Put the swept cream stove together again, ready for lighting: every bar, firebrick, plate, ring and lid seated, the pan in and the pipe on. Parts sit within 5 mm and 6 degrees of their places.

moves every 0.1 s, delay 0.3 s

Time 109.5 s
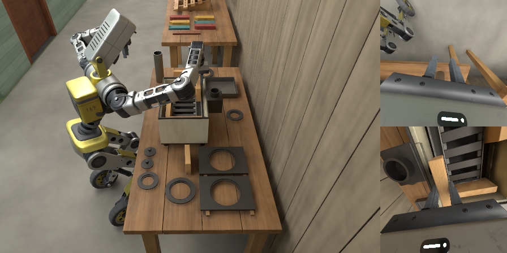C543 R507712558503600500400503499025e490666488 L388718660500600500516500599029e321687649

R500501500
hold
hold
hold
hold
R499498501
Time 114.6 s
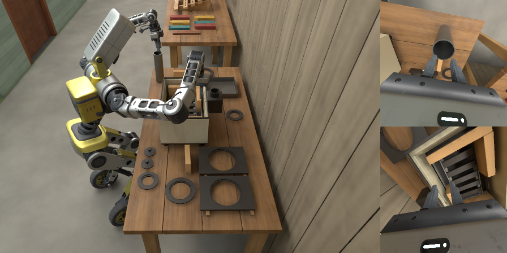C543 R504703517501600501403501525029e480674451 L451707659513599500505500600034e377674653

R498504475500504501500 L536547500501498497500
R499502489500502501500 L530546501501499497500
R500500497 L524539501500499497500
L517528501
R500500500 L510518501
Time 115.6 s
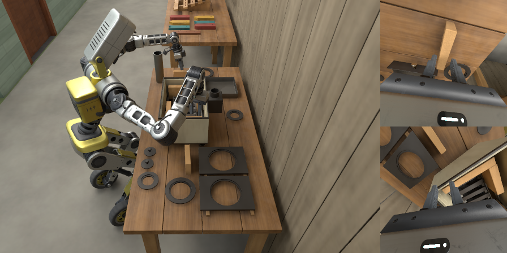C543 R503706497499600500407499538029e472683440 L482739659521598500501500600034e399688644

hold
R501500501
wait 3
L500512500
L500523500
L499526500
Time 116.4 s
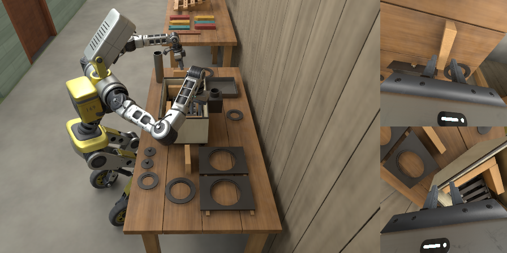C543 R503706497499600500407499538029e472682440 L481739659521598500501500600034e399688644

L499520500
L500511500
L500504500500500500466
hold
L500500500
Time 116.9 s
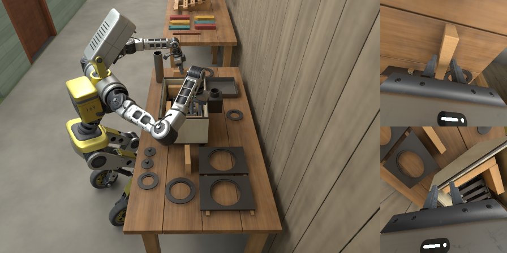C543 R503706497499600500407499538029e472682440 L481749659521598500501500600034e399693645

hold
L500498500
L500490498501501500500
L499478494501503500500
L498463484501507500500
L496454474501511501500
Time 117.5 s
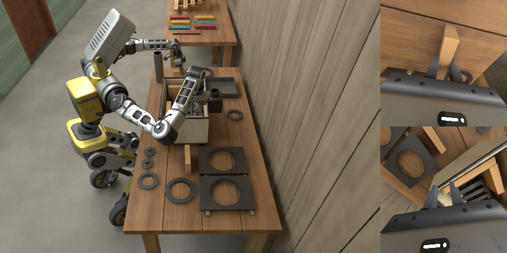C543 R503706497499600500407499538029e472683440 L481749658520598500501500600025e399692645

L495450465501515502500
L495450460501517502500e501473496
L494451457501519502500e502473494
L493452456501520502500e503475492
L494452456501520501500
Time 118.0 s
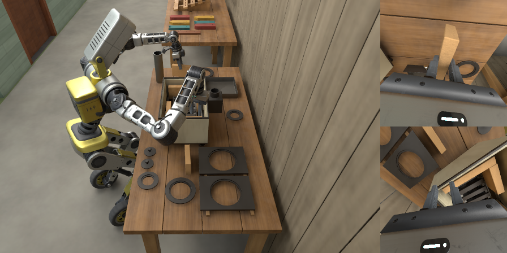C543 R503706497499600500407499538029e472683440 L480729646518598498521498598025e398681645

L494454455501520501500
L494457452500521501500
L493462449500522502500
L492469445500524502500
L491476441500526501500
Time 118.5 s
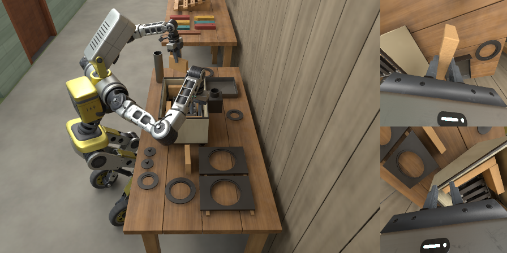C543 R503706497499600500407499538029e472683440 L476704622513599494555497583025e402668638

L491486439500527500500
L491494438499528500500
L491502438498528501500
L491508439498527500500
L492515445498524500500
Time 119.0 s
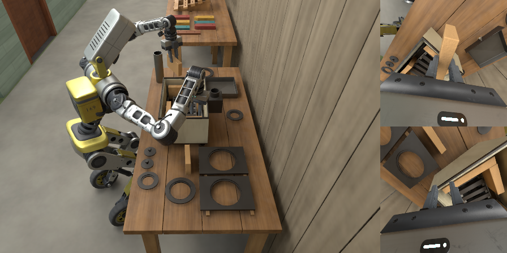C543 R503706497499600500407499538029e472683440 L472691587507599489590499543025e410663627

L493519455498520500500
L496520472499513500500
L498518487499506500500
L500510497
L500502500
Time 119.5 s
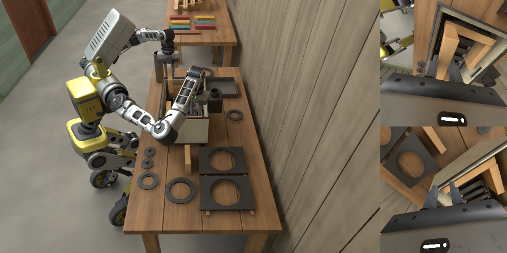C543 R503706497499600500407499538029e472683440 L468699561501599484600500505025e419667617

hold
hold
L500504501
L500508500500501500500
L500507499
L500503498499500500500
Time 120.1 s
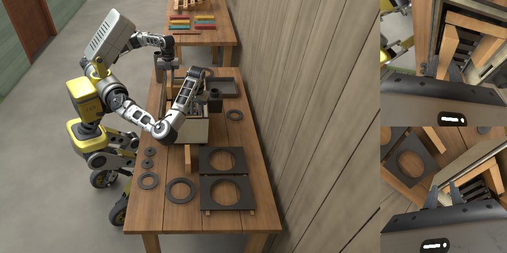C543 R503706497499600500407499538029e472683440 L468704559500599484600500502025e419669618

L500504499497500501500
L500509501496500501500
L501520502497500502500
L501529501499500503500
L501528500
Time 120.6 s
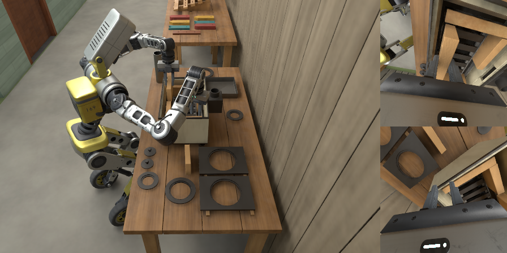C543 R503706497499600500407499538029e472683440 L468708559499598481600501501025e419673619

L499521500
L497510500
L496503501
L497502501
L499504500
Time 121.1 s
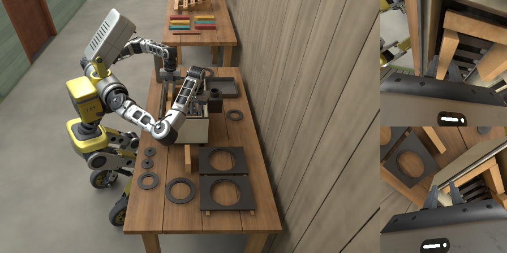C543 R503706497499600500407499538029e472683440 L468721559497598479600503501025e420680621

L500507500
L501508500500500500500
L501507500
L500506500
hold
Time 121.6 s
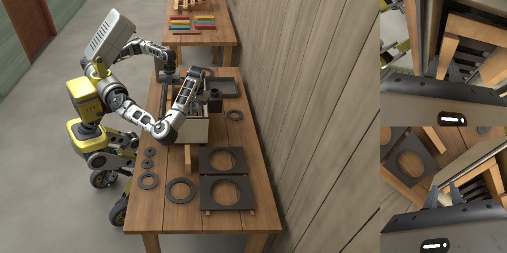C543 R503706497499600500407499538029e472683440 L467725559497598479600503501025e420682622

L500500500499500499500
hold
L500499500500500500500
L500500500500500500510
L500500500500500500504
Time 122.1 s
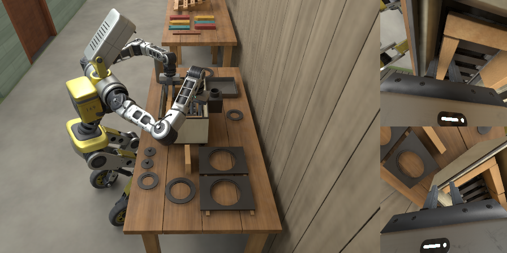C543 R503706497499600500407499538029e472683440 L467727559498598479600502501025e419683623

hold
hold
L499499500
L500491500
L500481500
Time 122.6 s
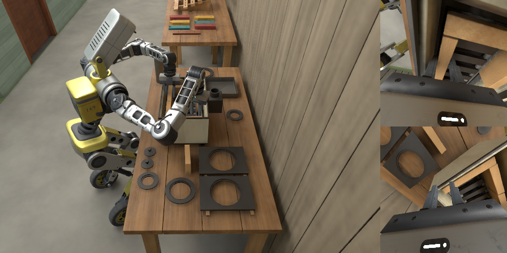C543 R503706497499600500407499538029e472683440 L467727559498598479600502501029e419683622

L500468500501500500500
L500459500503500500500
L500460502508500499500
L500468503512500499500
L500486503513500499500
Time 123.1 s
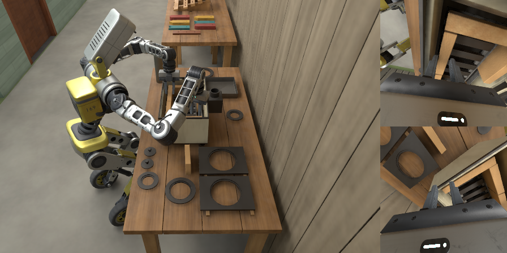C543 R503706497499600500407499538029e472683440 L467717559498598480600502502029e419676620

L501502503511500499500
L501506502506500499500
hold
hold
hold
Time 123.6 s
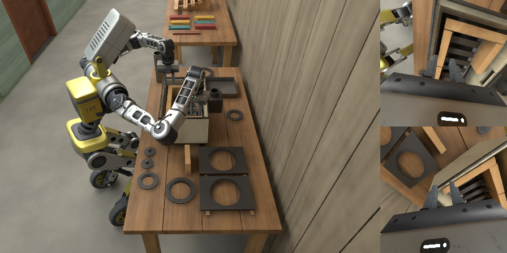C543 R503706497499600500407499538029e472683440 L468707561500600500600500502029e421667613

B496500500
B484500500
B469500500
B455500500
R499499499 B447500500
B446500501
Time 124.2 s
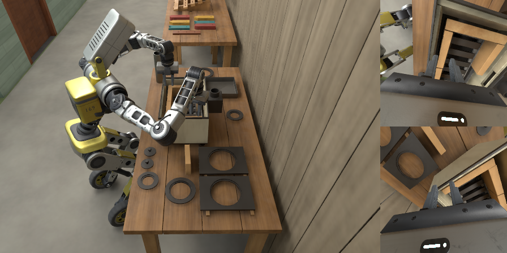C543 R498706493499600500407499538029e467683436 L462708557500600500600500502029e415667609

B452500501
B463500500
B478500500
B491500498
B491500488
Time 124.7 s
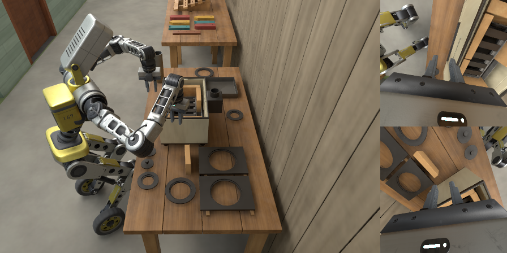C543 R477706479499600501407499537029e445683421 L442707542500600500600500502029e393667594

B479500473
R498499498 B463501458
R498499498 B451502446
B443503437
R499500499 L500500499 B439504432
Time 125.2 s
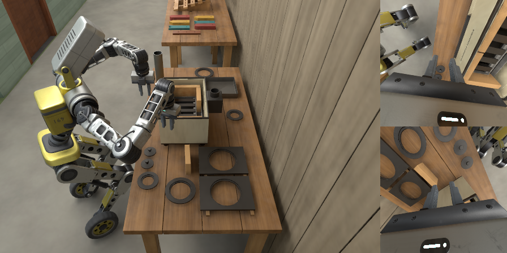C543 R467706466499600500409499542029e429683408 L435708532500600500600500497029e390667585

B439504431
B442504435
B449503442
L500500501 B458502452
B470501465
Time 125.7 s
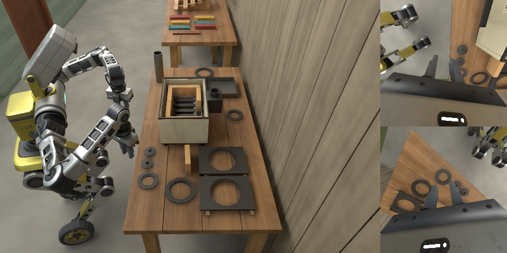C543 R420706420499600501424499565029e372683376 L407707492500600500595500470029e379667557

R502500501 L501500501500500500500 B484501480
B499501491
L502501502 B514500486
L501501501 B529499470
B542498453
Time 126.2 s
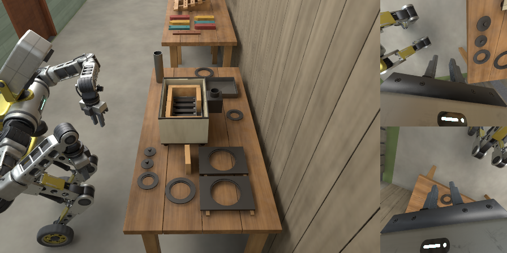C543 R397706405500600501432499573029e345683367 L392707478500600500591500459029e373667546

B551497442
L501500499 B555497438
R499500499 B555497438
R499500500 B549497444
L499500500 B539498456
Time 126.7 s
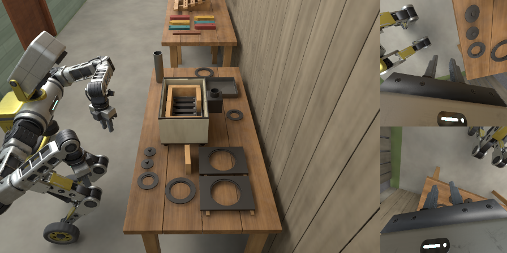C543 R404706391500600501446499584029e346683363 L412707464500600500583500444029e404667534

B525499472
R500499501 B510500489
R500499501 L500500501 B507500501
B517500509
L502501500 B533500514
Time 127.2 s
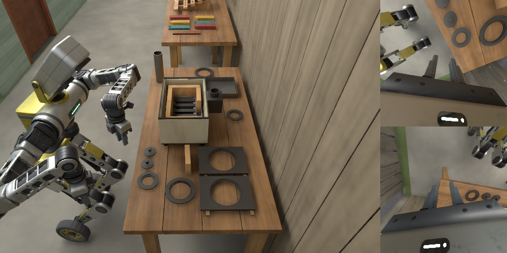C543 R407706379500600501459499591029e346683359 L426708450500600500574500432029e428667520

L502501500 B545501519
B554501522
R501500500 B559501524
B561501525
B559501524
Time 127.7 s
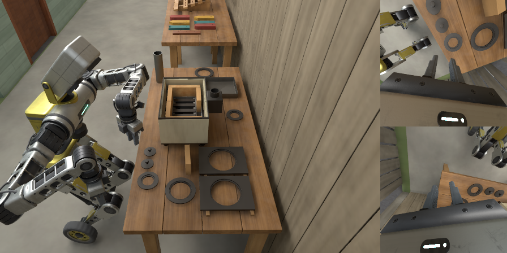C543 R428706381500600501454499589029e372683358 L443707452500600500577500436029e444667524

R500500501 B554501522
B546501519
R499500500 B535501514
B522501509
B509500504
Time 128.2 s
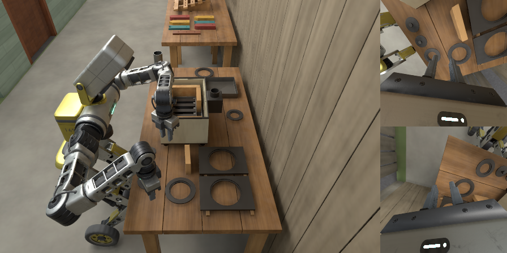C543 R472706387499600501446499584029e414682358 L480708459500600500583500444029e472667529

hold
hold
hold
hold
hold
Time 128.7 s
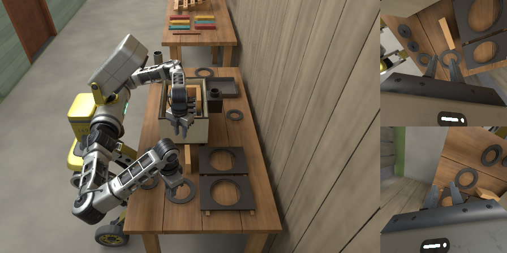C543 R479706388500600501445499583029e422683358 L486707461500600500584500445029e477667531

L501501501500497500500
L503504503500492500500
L506517505500486500500
L509531507500481500505
L510542508500477500500
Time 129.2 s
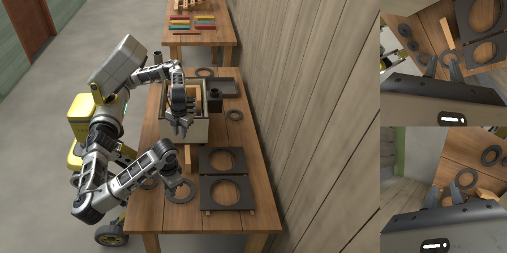C543 R479706388500600501445499583029e422683358 L486708461500600500587500450029e477667531

L511547509500475500500
L510546508500477500500
L509540507499480500500
L506530506499485500500
L504520504500490500500
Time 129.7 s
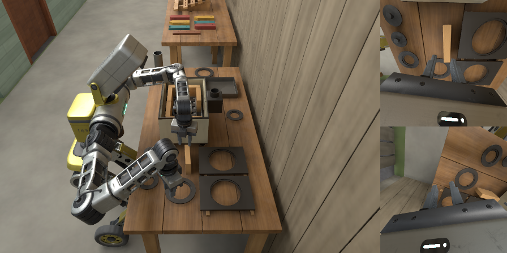C543 R479706388500600501445499583029e422683358 L492730466500600500599500489034e480677537

L502510502
L501503500500499500500
hold
L500499500
hold
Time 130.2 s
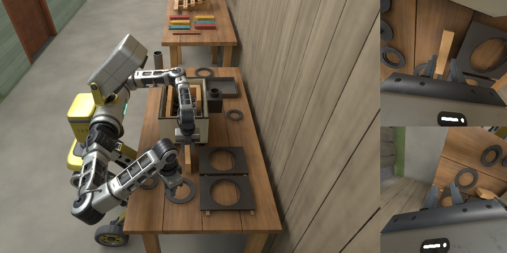C543 R479706388500600501445499583029e422683358 L494740468500600500600500506034e481682538

hold
hold
L499499500
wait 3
L500512499
L500523499
L500525499500499500500
